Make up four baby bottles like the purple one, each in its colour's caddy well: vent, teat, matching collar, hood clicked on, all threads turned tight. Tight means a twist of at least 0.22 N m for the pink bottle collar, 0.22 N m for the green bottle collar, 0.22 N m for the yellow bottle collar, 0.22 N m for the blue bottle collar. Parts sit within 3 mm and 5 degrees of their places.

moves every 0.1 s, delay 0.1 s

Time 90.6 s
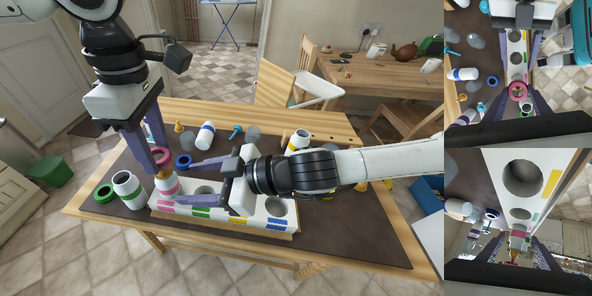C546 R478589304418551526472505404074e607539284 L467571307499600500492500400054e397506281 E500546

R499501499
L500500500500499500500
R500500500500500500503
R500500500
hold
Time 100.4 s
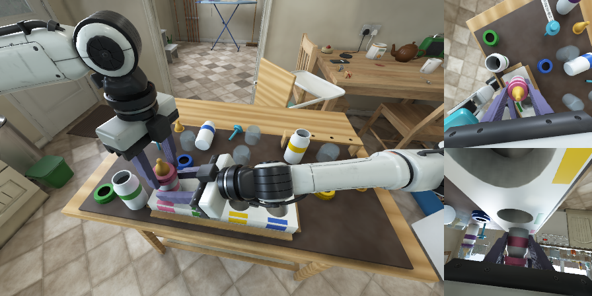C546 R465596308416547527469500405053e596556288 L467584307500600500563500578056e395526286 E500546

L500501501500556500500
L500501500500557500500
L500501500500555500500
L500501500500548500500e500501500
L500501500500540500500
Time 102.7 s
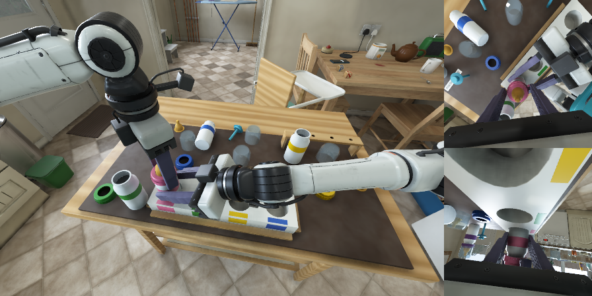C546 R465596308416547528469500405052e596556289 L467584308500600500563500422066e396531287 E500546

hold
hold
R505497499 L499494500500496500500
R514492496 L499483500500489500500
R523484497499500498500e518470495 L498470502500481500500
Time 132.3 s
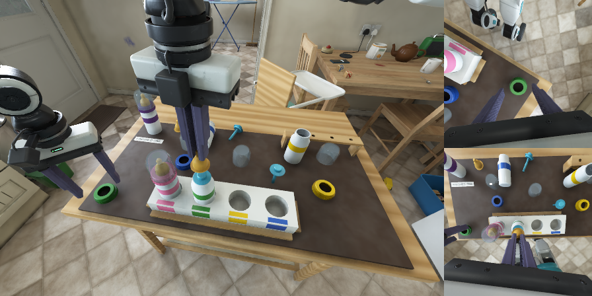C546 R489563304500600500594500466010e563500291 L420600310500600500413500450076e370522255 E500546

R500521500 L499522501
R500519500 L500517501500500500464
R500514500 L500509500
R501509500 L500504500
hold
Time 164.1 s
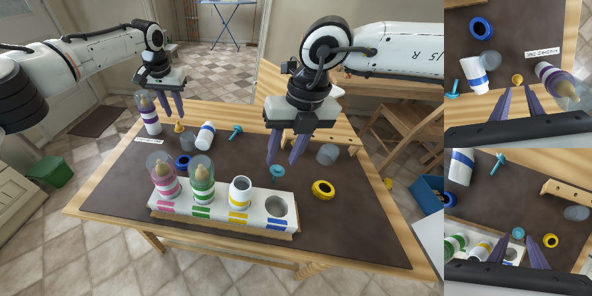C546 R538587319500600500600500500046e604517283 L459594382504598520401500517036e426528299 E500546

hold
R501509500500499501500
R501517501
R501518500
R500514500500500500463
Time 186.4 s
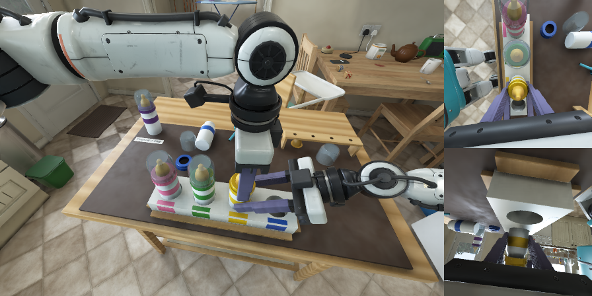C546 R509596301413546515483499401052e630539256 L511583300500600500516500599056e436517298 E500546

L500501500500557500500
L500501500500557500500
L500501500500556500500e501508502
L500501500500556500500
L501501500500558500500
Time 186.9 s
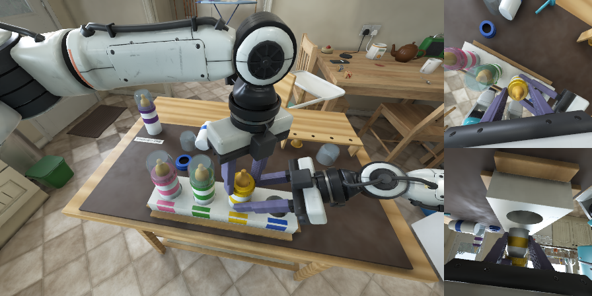C546 R509596301413546516482500402052e630539256 L511583300500600500597500525055e436523300 E500546

L501501500500557500500e501506501
R500500499500498500505 L501500500500549500500
L500500500500540500500
L501501500500535500500
L500501500500535500500
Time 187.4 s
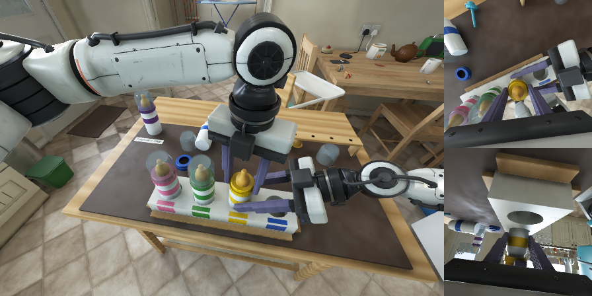C546 R510596301413546516482500402053e630539256 L511583300500600500584500446054e437526300 E500546

L501501500500536499500
L500501500500533500500e500501500
L500501500500520500500
L500501500500508500500
hold
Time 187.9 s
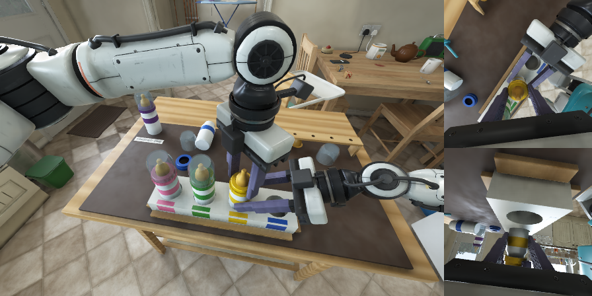C546 R510596301413546516482500402052e630539256 L511583300500600500554500416054e437527300 E500546

hold
R499500499500498500514 L501501500500502500512
hold
hold
hold
hold
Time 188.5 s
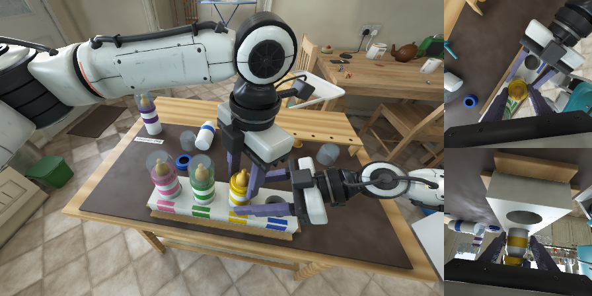C546 R509596300413546515483500401066e630539256 L512583300500600500553500415058e437527300 E500546

hold
R502499500 L499497499
R510494498 L499487500
R521489498501500499500 L499475500500499500500
R533484504506496493500 L496460496500498500500
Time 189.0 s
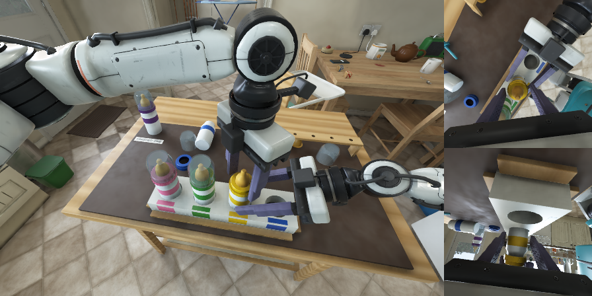C546 R511595300413547514483500401066e631539253 L511581300500600500552500415066e437526300 E500546

R542484512512491486500 L490450492500498500500e492462491
R547491522517486480500 L477455484500498500500e478460488
R549499531520481476503 L464467476500498500500e465465484
R550503535520478473500 L455484470499498500500e456480484
R552503536519476473504 L452498467499498500500e454495486
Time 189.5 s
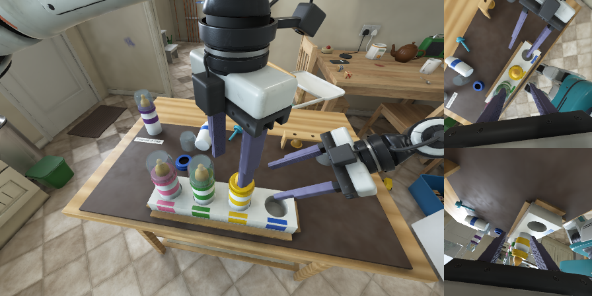C546 R534589308426566512506525403066e634535245 L502560294501600501555500417066e428510295 E500546

R552503536517474474500 L453508468499498501500e455504487
R552503536514472474506 L457512471499498501500
R553502536512471474500 L466512476
R553502535510470474500 L476510483499499501500
R551502534507469474500 L487506490
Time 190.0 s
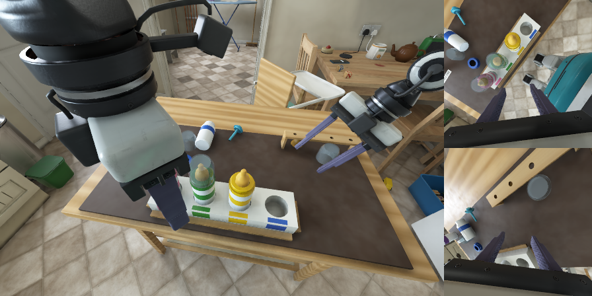C546 R562591327459591506564534431072e628528258 L479562278501600501558500418066e405510288 E500546

R548501532504469475500e477486530
R539500525502471478500e478487526 L499501499
R529500518500476482504e481490520
R516500511500486489500
R506500505501495495500
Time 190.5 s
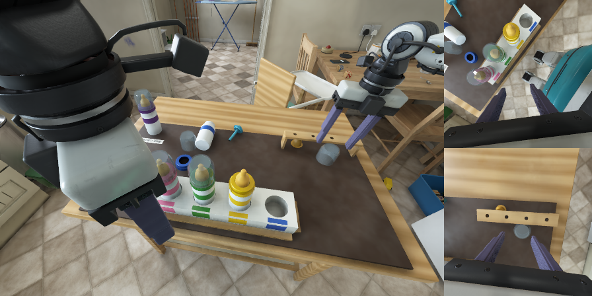C546 R585591341496600500597504478072e618523272 L475564275500600500558500419066e402511286 E500546

R502500501501498498500
hold
hold
hold
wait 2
R500511500
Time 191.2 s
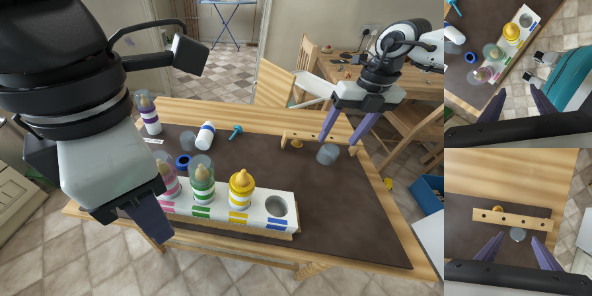C546 R586591342501600500599500483076e617522273 L475564275500600500558500419066e402511286 E500546

R500522500499501501500
R501529500
R500529500
R500524500
R500517500501500500464
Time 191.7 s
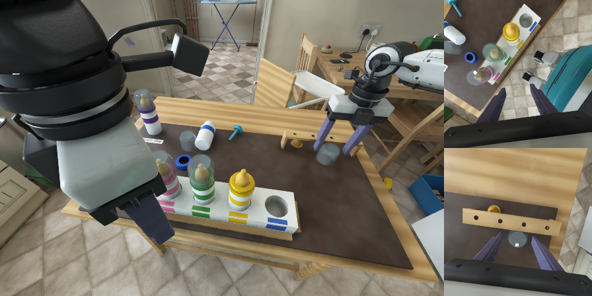C546 R586602342500600499598500482076e617526274 L475564275500600500558500419066e402511286 E500546

R500509500
R500503500
hold
hold
R500500500
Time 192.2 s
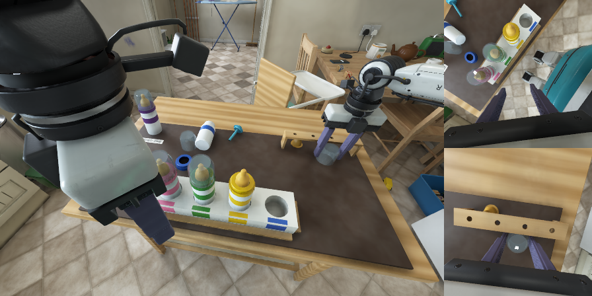C546 R586607342500600500598500482056e617528274 L475564275500600500558500419066e402511286 E500546

hold
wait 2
R499498493 L490500500
R498494487 L481500500
R497484484 L477500499
R495472487499499500500 L479500498e479505487
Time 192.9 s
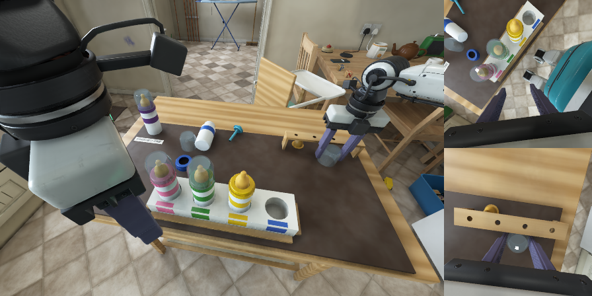C547 R587606339500600500598500481056e618528272 L470564275500600500558500419066e398513284 E500546

R489463494 L486500499
R481456495 L493500499
R466453489e497483499
R454451483e496479498
R446453478e494480500 L498500499
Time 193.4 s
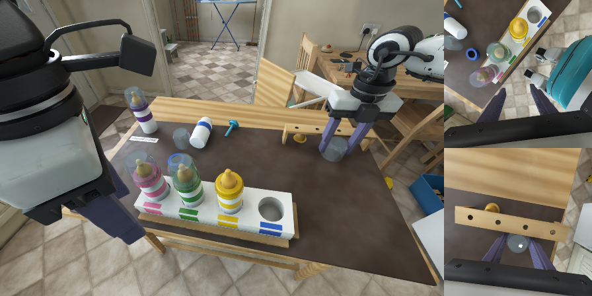C546 R579591333505600498598495483056e618522271 L465564275500600500558500419066e392514280 E500546

R445455477e492482502
R442458476e489482504
R444460476e486480505
R445460476e483479506
R444459475e480477506 L501501500500500499500
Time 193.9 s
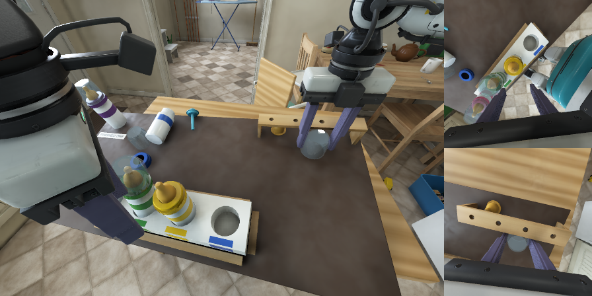C546 R550571319505600499598495482058e608509276 L465563275500600500559500419066e392514280 E500546

R446461475e478478506
R448464476e476478505
R448468475e473479505
R447476473e471482506
R451496473e474490507
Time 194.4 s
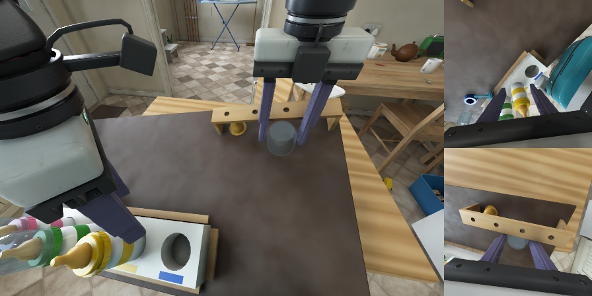C546 R526556308504600501599496484060e595499280 L465564276500600500559499419066e392514280 E500546

R461515476e481500509
R477521490e490505507
R491525498e500507505
R499510504
R502498505
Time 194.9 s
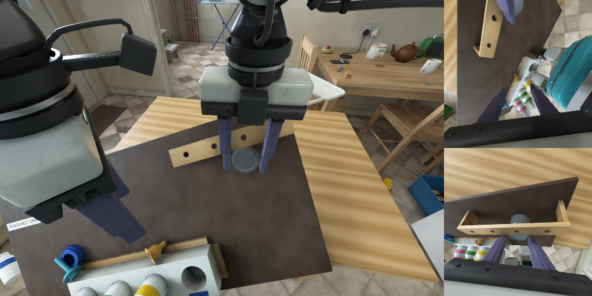C546 R511568299503600498599497486055e583498285 L465564276500600500559500419066e393515281 E500546

R502493508
hold
hold
hold
R501494508
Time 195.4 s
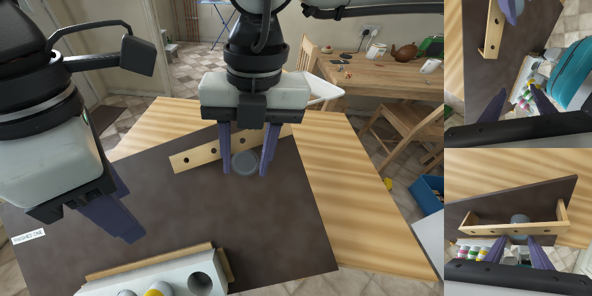C546 R511568299504600497599496487055e583498286 L465564276500600500559500419066e392515281 E500546

hold
hold
hold
hold
hold
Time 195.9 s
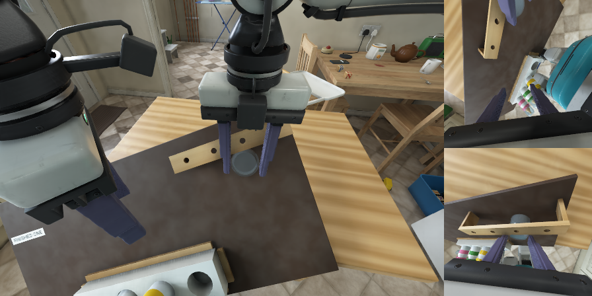C546 R511568299503600498599496487055e583498286 L465564276500600500559500419066e392515281 E500546

hold
hold
hold
hold
hold
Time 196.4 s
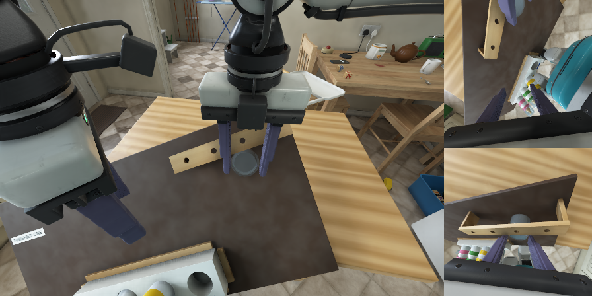C546 R511568299503600498599497487055e583498286 L465564276500600500559500419066e392515281 E500546

hold
hold
hold
hold
hold
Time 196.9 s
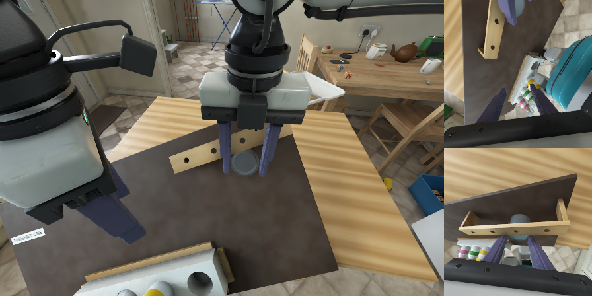C546 R511568299503600498599497486055e583498286 L465564276500600500559500419066e392515281 E500546

hold
R502490508
R502487509501503503500
R504486510496497502500
R506488509490490501500
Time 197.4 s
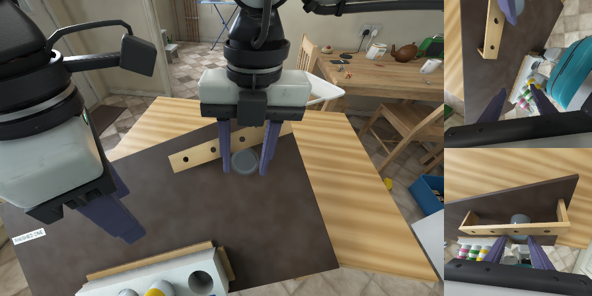C546 R511566299504600496599496488055e583498286 L465564276500600500559500419066e393515281 E500546

R507496507485482500500 L501500501
R508504504481476500500
R507508501479475500500
R508507499481476500500e483522512
R505503500488486501500e489511506
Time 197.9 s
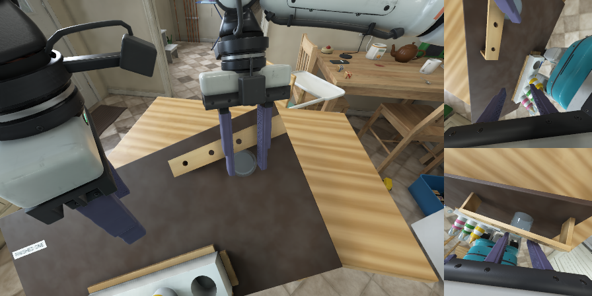C546 R512567298511592463596500528039e574510294 L465564276500600500559500419066e392515281 E500546

R503509502495494501500e496501501
R503509503
hold
hold
R500501502500500500500 L500501502
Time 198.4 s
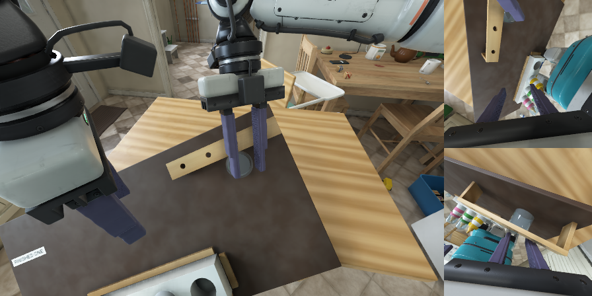C546 R513568298512591460595501532040e573510294 L465564276500600500559500419066e392515281 E500546

hold
hold
hold
hold
hold
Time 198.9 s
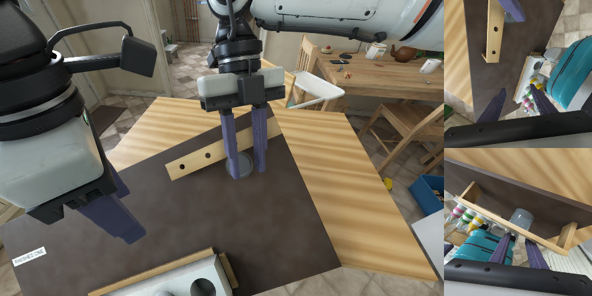C546 R513568297512591460595501532040e573509294 L465564276500600500559500419066e392515281 E500546

hold
hold
hold
hold
hold
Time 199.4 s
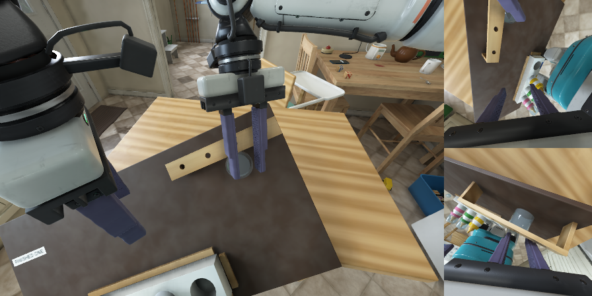C546 R513568297512591460595501532040e573509294 L465564276500600500559500419066e392515281 E500546

hold
hold
hold
hold
hold
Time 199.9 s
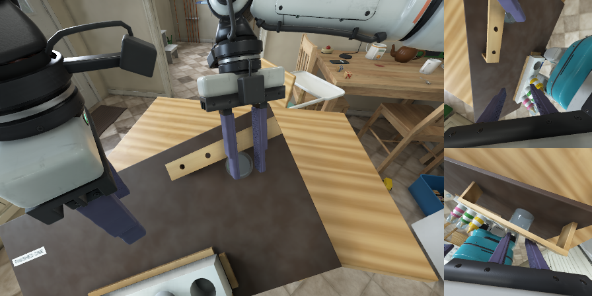C546 R513568297512591460595501532040e573509294 L465564276500600500559500419066e392515281 E500546

hold
hold
hold
hold
hold
